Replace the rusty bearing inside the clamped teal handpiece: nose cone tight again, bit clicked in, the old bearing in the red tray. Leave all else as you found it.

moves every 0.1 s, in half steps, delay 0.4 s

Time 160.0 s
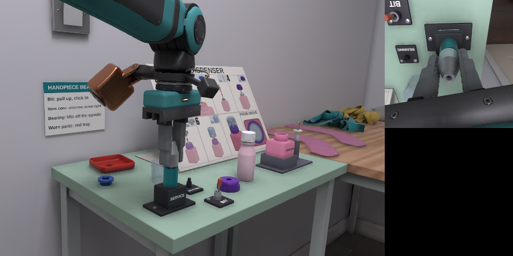C511 R492545395500600500429500430026

R501500498500650500500
R501500498501650498500
R501500498500650500500
R501500498500650500500
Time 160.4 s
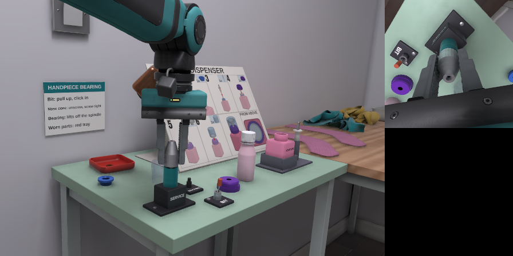C511 R492545395500600500400500506026

R501500498500648500500
R501500498498648499500
R501500498498650499500
R501500498500650500500
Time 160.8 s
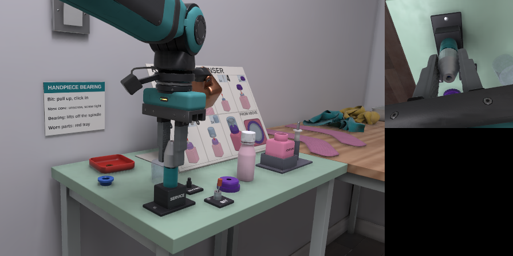C511 R492545395500600500437500578026

R501500498500650500500
R501500498500650500500
R501500498500650500500
R501500498500650500500
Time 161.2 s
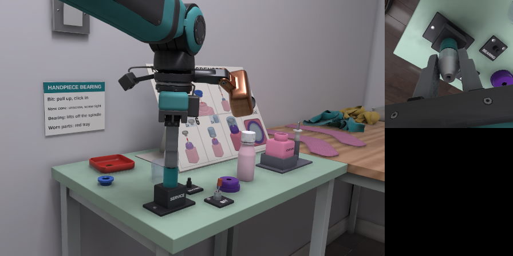C511 R492545395500600500515500599026

R501500498500648500500
R501500498500648500500
R501500498500638500500
R501500498500600500500
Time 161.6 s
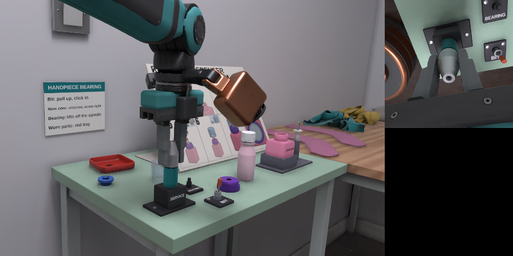C511 R492545395500600500589500546026

R501500498500556500500
hold
hold
R501500498500502500500
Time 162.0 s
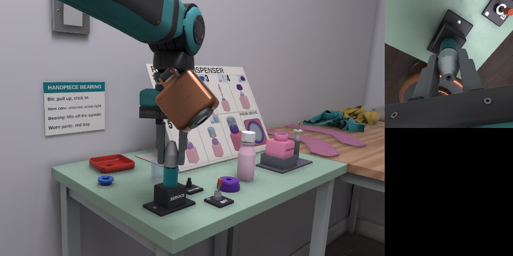C511 R492545395500600500598500483026

hold
R501500498500498500510
R501500498500494500500
R501498498500468500500
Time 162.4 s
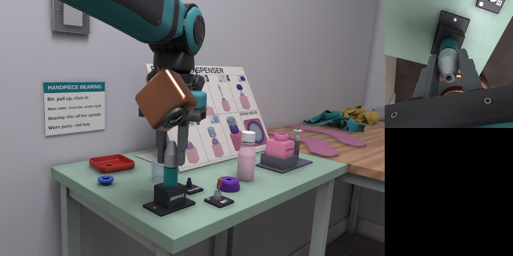C511 R492545395500600500596500473026

R499496497500426500500
R499494497500386500500
R499496497500364500500
R499496497500354500500
R499498497500352500500
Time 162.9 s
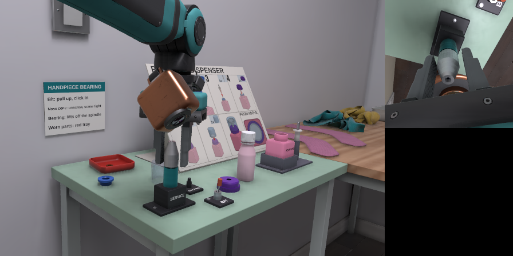C511 R493546395500600500598500482036

R499498497500352500500
R499498497501352498500
R498498499503352499500
R498496499502352501500
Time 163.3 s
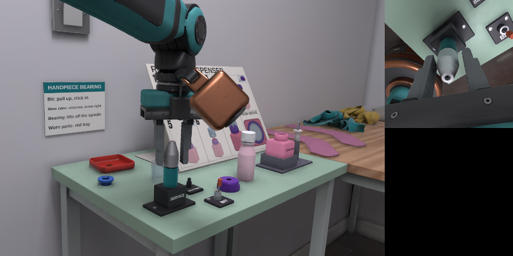C511 R493545395500600500579501561036

R498498499502352501500
R501498498500352500500
R499498497500352500500
R499496497500352500500
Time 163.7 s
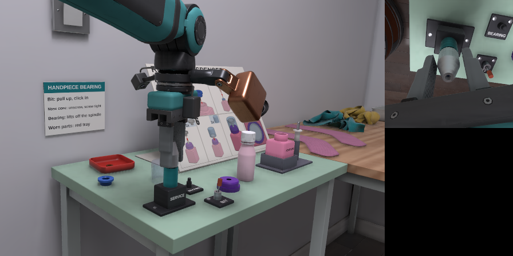C511 R492545395500600500518500598036

R499498497502352501500
R499498497502352501500
R501498498502354501500
R501498498502354501500
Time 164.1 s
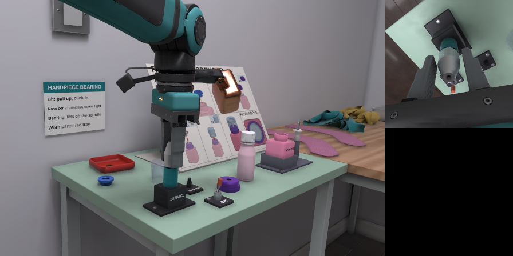C511 R492545395500600499432501573036

R500498500500354500500
R499498497500352500500
R498496499500352500500
R499496497499352502500
